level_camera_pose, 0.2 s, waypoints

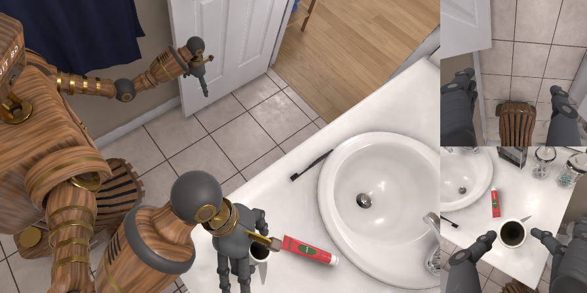R 103 582 51, 51 83 -23, -40 -1 -92, 60, tips 0 -39 145, 23 99 132, 0 38 147, -23 100 132. L -58 1046 840, 0 100 0, 59 0 -81, 126, tips 0 76 145, 23 -74 147, 0 -74 147, -23 -74 147. Camera 1654, 5 90 43, 100 -5 0
R526645263551583477460499408060t500500500i500500500m500500500r500500500 L485761460500600500559500419126t500500500i500500500m500500500r500500500

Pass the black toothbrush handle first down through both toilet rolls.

R530635265551584479468496405061t500499500i500503498r500502498
